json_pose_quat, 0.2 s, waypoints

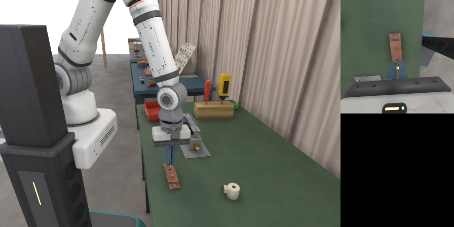R -70 -378 894, 0 1 -100, -32 95 1, 8. Base. Camera -617 -439 1310, 91 11 -41, 12 -99 2
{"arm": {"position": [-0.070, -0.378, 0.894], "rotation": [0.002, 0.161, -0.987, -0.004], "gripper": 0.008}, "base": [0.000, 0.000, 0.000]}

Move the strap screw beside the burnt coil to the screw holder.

{"arm": {"rotation": [0.005, 0.161, -0.987, -0.002], "gripper": 0.000}}
